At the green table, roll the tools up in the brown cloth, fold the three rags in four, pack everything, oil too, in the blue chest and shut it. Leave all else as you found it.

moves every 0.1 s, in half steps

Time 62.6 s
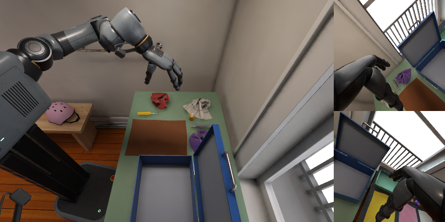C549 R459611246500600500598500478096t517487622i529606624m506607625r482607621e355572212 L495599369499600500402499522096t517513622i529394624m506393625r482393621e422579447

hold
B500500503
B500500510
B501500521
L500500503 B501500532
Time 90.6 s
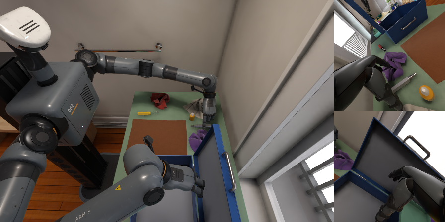C549 R509641294500600500600500496096t517487622i529606623m506607625r482607621e413602243 L551688395501600500500500600071t517513622i529395624m506456575r487461568e469631442

Lt500489502i500504501r500499498
Li499509501
L499502498t500490501i499511501
L499504498t500491498i499512497
L498506501t500490492i499511492
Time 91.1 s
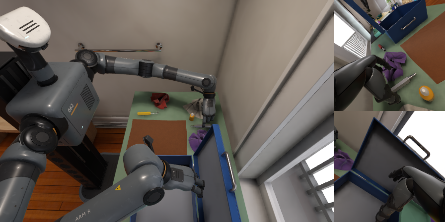C549 R509641294500600500600500496096t517487622i529606623m506607625r482607621e413602243 L550689395501600500500500600047t517497623i527411624m506456575r487460567e469631442

L498508501t500488487i499511487
L500510500499500498500t500489486i499511487
L500510500t500490491i499511492
L500510500t500490496i499510497
L500510500t500498499i500501499m500500499
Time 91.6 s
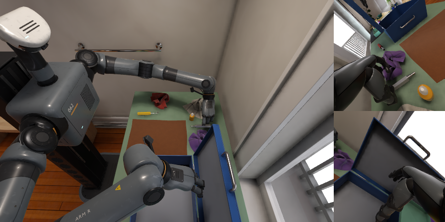C549 R509641294500600500600500496096t517487622i529606623m506607625r482607621e413602243 L550692395501600500500500600021t517480608i526429609m506456575r487460567e469632442

L500510500i500501500m500500499
L500510500t500498500i500502500m500501500
L500510500m500500501
L501510502t500496500
L501510502t500497499i500504499m500500499r500500499
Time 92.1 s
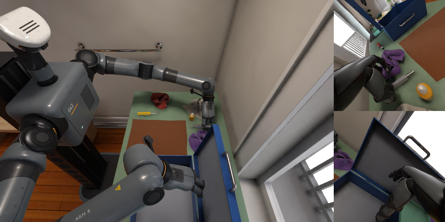C549 R509641294500600500600500496096t517487622i529606623m506607625r482607621e413602243 L551694395501600500500500600017t517478608i526431609m506456575r487460567e469633440

L500508500t500501500i500501500m500500499r500499500
L499508498t500500499i500501500r500500501
L500510500t500499500i500498500m500500501r500500501
L500510500t500499500
L500510500i500499500
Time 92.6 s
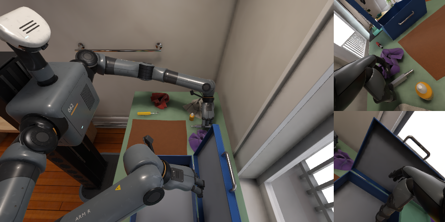C549 R509641294500600500600500496096t517487622i529606623m506607625r482607621e413602243 L551697395501600500500500600016t518476607i526431609m506456575r487460567e469633439

L500510500
L500508500
L500506500
hold
L500502500
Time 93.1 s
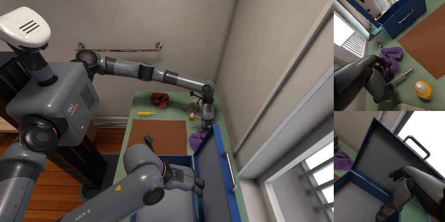C549 R509641294500600500600500496096t517487622i529606623m506607625r482607621e413602243 L551699395501600500500500600016t518476607i526431609m506456575r487460567e469634438

hold
hold
hold
L500500500500496500500
L500500500500492500500
L498502501500490500500
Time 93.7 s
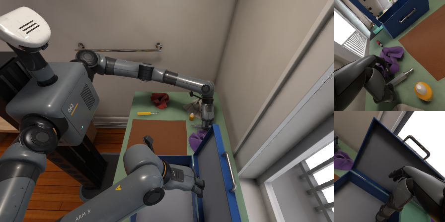C549 R509641294500600500600500496096t517487622i529606623m506607625r482607621e413602243 L551699395501600500496500600016t518476607i526431609m506456575r487460567e468635439

L500502503500490500500
L500504503500490500500
L500506500500492500500
L500506500500492500500
L501504502500492500500
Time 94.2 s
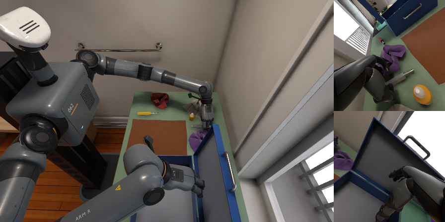C549 R509641294500600500600500496096t517487622i529606623m506607625r482607621e413602243 L551700395501600500488500599016t518476607i526431609m506456575r487460567e467637442

L500506503500494500500
L500508500500496500500
L500510500500496500500
L500510500
L498508501500498500500
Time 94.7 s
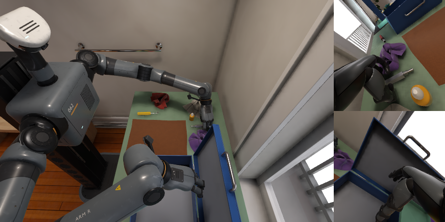C549 R509641294500600500600500496096t517487622i529606623m506607625r482607621e413602243 L551702395501600500484500599016t518476607i526431609m506456575r487460567e466638443

L500508500
L500510500
L500510500
L500510500
L500512500
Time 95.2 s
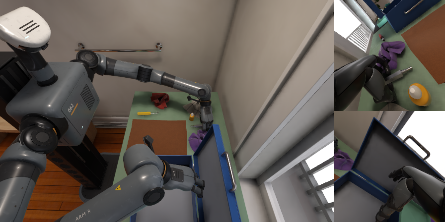C549 R509641294500600500600500496096t517487622i529606623m506607625r482607621e413602243 L551705396501600500484500599016t518476607i526431609m506456575r487460567e466639442

L500512500
L500510500
L500510500
L500512500
L500512500
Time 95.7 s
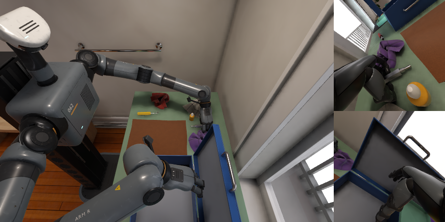C549 R509641294500600500600500496096t517487622i529606623m506607625r482607621e413602243 L551708395501600500484500599016t518476607i526431609m506457574r487460567e466639440

L498498501
hold
hold
L500500500
hold
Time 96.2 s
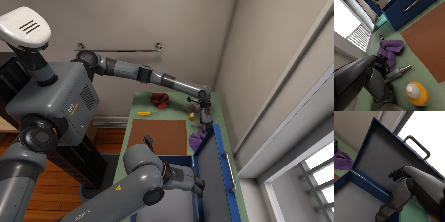C549 R509641294500600500600500496096t517487622i529606623m506607625r482607621e413602243 L551707396501600500484500599016t518476607i526431609m506456575r487460567e466639440

hold
Lt500495500i500505500
hold
Li500505500
Li500499500
Lt500499500
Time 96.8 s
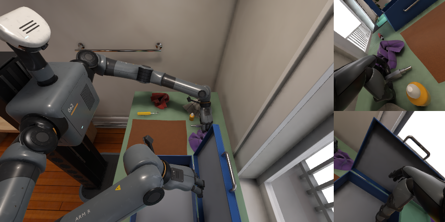C549 R509641294500600500600500496096t517487622i529606623m506607625r482607621e413602243 L551707395501600500484500599009t518472607i526436609m506456575r487460567e466639440

Lt500498500
Lt500497500
Lt500501500i500501500
Lt500498499i500504499m500500498r500500499
Lt500496498i499507498m500500497r500500497
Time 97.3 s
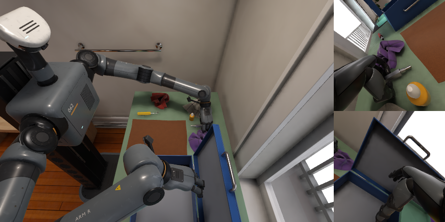C549 R509641294500600500600500496096t517487622i529606623m506607625r482607621e413602243 L551707395501600500484500599007t518470607i526436609m506456574r487460566e466639440

L500502500t501494497i500507497m500500497
Lt501494497i500506497m500500497r500500497
L500502500t501494498m500500497r500500497
Lm500500497r500500497
L500502500m500500497r500500497
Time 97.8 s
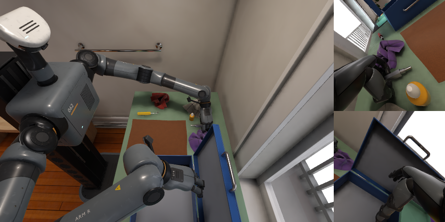C549 R509641294500600500600500496096t517487622i529606623m506607625r482607621e413602243 L551708396501600500484500599005t517469606i525437608m506456569r487460561e466639440

Lt501494498i500506498m500500497r500500497
hold
Lm500500497r500499497
hold
hold
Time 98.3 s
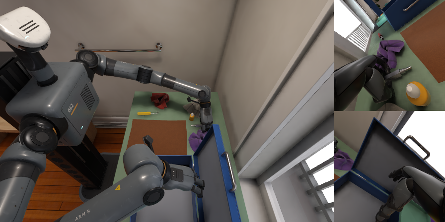C549 R509641294500600500600500496096t517487622i529606623m506607625r482607621e413602243 L551708396501600500484500599005t517468606i525437608m506456565r487459557e466639440

L500504500m500499498r500499499
hold
L500502500
hold
hold
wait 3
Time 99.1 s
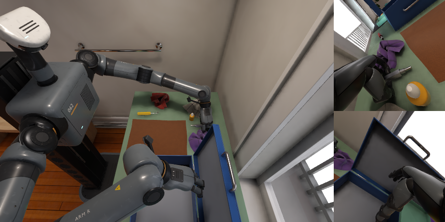C549 R509641294500600500600500496096t517487622i529606623m506607625r482607621e413602243 L551708396501600500484500599006t517468606i525437608m506455563r487458556e466639440

hold
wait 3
L500498500
L500496500
L500492500
L500486500
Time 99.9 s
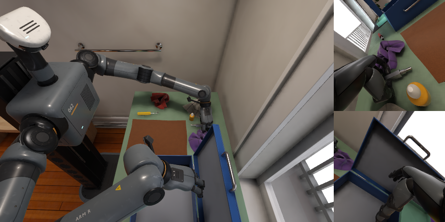C549 R509641294500600500600500496096t517487622i529606623m506607625r482607621e413602243 L551707395501600500484500599006t517469607i525438608m506455563r487458556e466639440

L500484500
L500484500
L500484500
L500486500
L500488500
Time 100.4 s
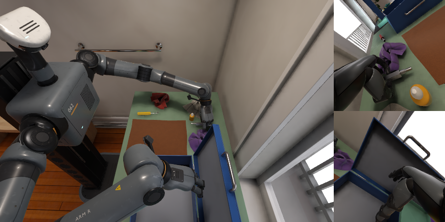C549 R509641294500600500600500496096t517487622i529606623m506607625r482607621e413602243 L551703395501600500484500599006t517469607i525438608m506455563r487458556e466639442

L500490500
hold
hold
hold
L500494500
L500490500
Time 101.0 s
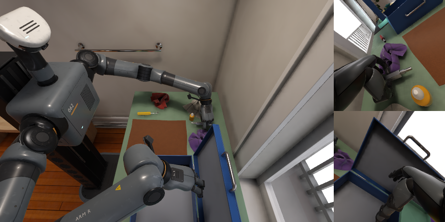C549 R509641294500600500600500496096t517487622i529606623m506607625r482607621e413602243 L551701395501600500484500599006t517469607i525438608m506455563r487458556e466638443

L498484501
L497480500501502502500
L496472498
L495468497
L490466498
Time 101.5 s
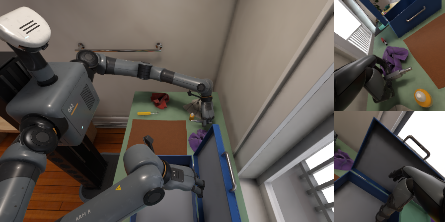C549 R509641294500600500600500496096t517487622i529606623m506607625r482607621e413602243 L550695395500600501485499599006t517469607i525438608m506455563r487458556e466637445

L486462499500498500500
L477458491500492500500
L466458487500486500500
L455464483498480501500
L449470480498474501500e466502557
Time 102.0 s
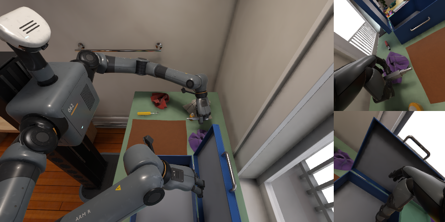C549 R509641294500600500600500496096t517487622i529606623m506607625r482607621e413602243 L541685392500600500473500596006t517469607i525438608m506455563r487458556e460637456

L451482481500474500500
L453494484500476500500
L456500487500476500500
L459502488498476501500
L459502488498474501500
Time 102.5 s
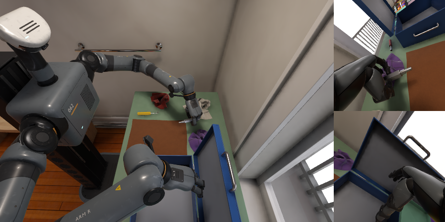C549 R509641294500600500600500496096t517487622i529606623m506607625r482607621e413602243 L530683388500600500451500587006t517469607i525438608m506455563r487458556e452639467

L460502489500474500500
L460500489500474500500
L460500489500474500500
L461502488500474500500
L461502491500474500500
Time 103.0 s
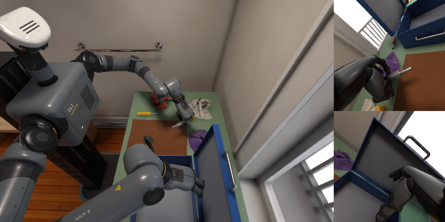C549 R509641294500600500600500496096t517487622i529606623m506607625r482607621e413602243 L519683385500600501431500572006t517469607i525438608m506455563r487458556e445643471

L462502492500474500500
L462502492500474500500
L462502492500474500500
L462502492500476500500
L462502495500476500500
